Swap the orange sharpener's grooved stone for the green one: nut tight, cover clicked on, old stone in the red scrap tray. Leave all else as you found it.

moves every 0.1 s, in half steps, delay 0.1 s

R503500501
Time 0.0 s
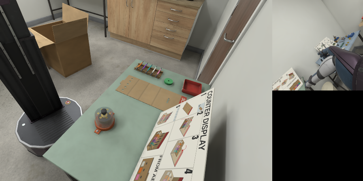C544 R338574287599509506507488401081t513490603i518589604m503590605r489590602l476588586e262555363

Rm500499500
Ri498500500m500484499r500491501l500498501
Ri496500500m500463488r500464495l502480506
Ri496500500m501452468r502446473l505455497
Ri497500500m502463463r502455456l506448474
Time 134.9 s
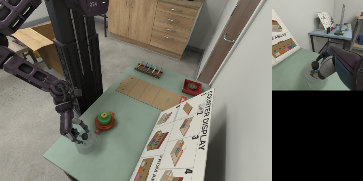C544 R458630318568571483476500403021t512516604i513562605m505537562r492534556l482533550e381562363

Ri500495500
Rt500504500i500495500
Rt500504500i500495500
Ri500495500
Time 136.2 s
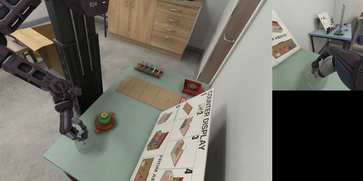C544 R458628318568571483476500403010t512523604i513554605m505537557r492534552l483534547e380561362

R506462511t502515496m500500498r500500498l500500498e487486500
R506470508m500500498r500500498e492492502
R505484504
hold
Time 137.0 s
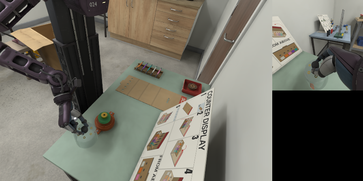C544 R459620319568571483476500403010t512523604i513554605m505538553r492534548l482534544e377558363

R517476527500484500500e488492504
R526466545500474500500r499501499l500501499e487478496
R531466556500466500500e492470489
R534474566498462501500e495472487
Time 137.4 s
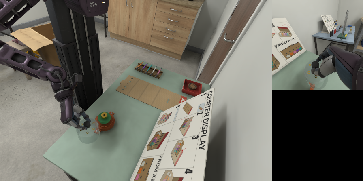C544 R461616324570571490485500401010t512523604i513554605m505538552r492535547l482535543e375556363

R538484568500460500500
R538492568500460500500
R536498565500462500500
R529518551500470500500
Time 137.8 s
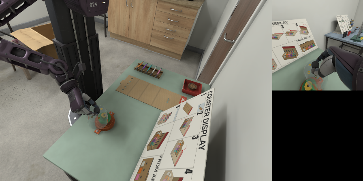C544 R468612338570571507511500401010t512523604i513554605m505538552r491535547l482536542e375553361

R519536533502480499500
R510550515
R504550507
R501540502
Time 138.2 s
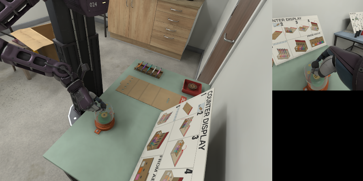C544 R472617345568571518525500403010t512523604i513554605m505538552r491535547l482536542e377558363

R500530500
R500516500
hold
hold
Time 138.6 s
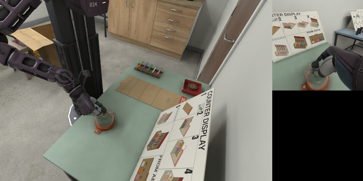C544 R472625345568571518526500403010t512523604i513554605m505538552r491535547l482536542e378563366

R501500502
hold
R501504502t503525491i505476490m500500501r500501501l500499501
R501512502t505537481i508465480e503504501
